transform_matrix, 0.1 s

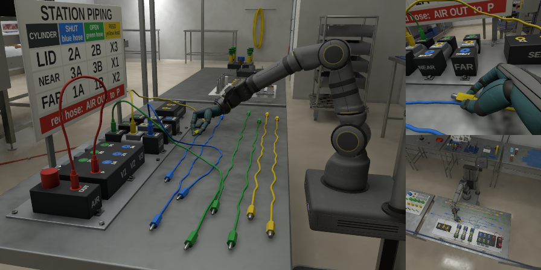R 542 52 6, 13 75 -64, 97 -22 -5, 2, tips 13 28 105, 13 48 106, 6 37 60. Base. Camera 296 1127 357, 20 -93 -31, -98 -21 0
matrix: 0.182 0.974 0.134 0.542 0.619 -0.220 0.754 0.052 0.764 -0.054 -0.643 0.006; gripper: 0.002; thumb: 0.013 0.028 0.105; index: 0.013 0.048 0.106; middle: 0.006 0.037 0.060
base: 0.000 0.000 0.000

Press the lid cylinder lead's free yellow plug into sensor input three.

matrix: 0.183 0.974 0.136 0.542 0.618 -0.222 0.754 0.052 0.764 -0.054 -0.643 0.006; gripper: 0.000; thumb: 0.016 0.051 0.095; index: 0.018 0.025 0.095; middle: 0.006 0.037 0.059
